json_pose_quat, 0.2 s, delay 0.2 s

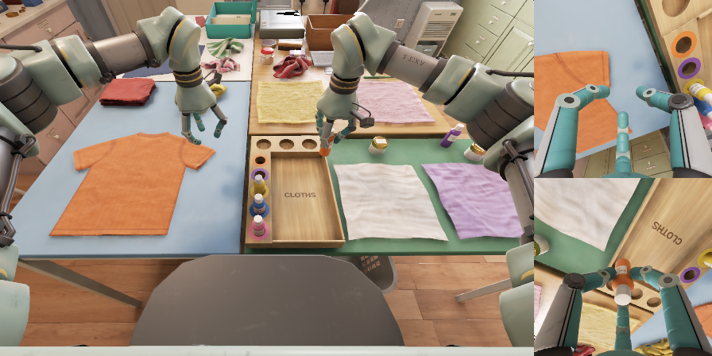R 564 -165 136, 0 -1 -100, 1 100 -1, 24, tips 0 -19 146, 17 10 146, -18 11 146. L 583 168 139, -1 -1 -100, 0 -100 1, 44, tips 0 30 147, 26 -15 147, -26 -15 147. Base. Head 0 52. Camera 103 0 555, 62 0 -79, 0 -100 0
{"right": {"position": [0.564, -0.165, 0.136], "rotation": [0.000, -0.004, -1.000, 0.003], "gripper": 0.024, "thumb": [0.000, -0.019, 0.146], "index": [0.017, 0.010, 0.146], "middle": [-0.018, 0.011, 0.146]}, "left": {"position": [0.583, 0.168, 0.139], "rotation": [0.005, 1.000, -0.001, -0.003], "gripper": 0.044, "thumb": [0.000, 0.030, 0.147], "index": [0.026, -0.015, 0.147], "middle": [-0.026, -0.015, 0.147]}, "base": [0.000, 0.000, 0.000], "head": [0.000, 0.900]}

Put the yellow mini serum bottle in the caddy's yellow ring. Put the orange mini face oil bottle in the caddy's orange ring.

{"right": {"position": [0.570, -0.082, 0.133], "rotation": [-0.006, -0.004, -1.000, -0.001], "gripper": 0.010, "thumb": [0.000, -0.008, 0.141], "index": [0.002, 0.002, 0.138], "middle": [-0.002, 0.001, 0.137]}, "left": {"position": [0.623, 0.218, 0.140], "rotation": [0.001, 1.000, -0.005, 0.001], "thumb": [0.000, 0.031, 0.147], "index": [0.027, -0.015, 0.147], "middle": [-0.027, -0.015, 0.147]}}
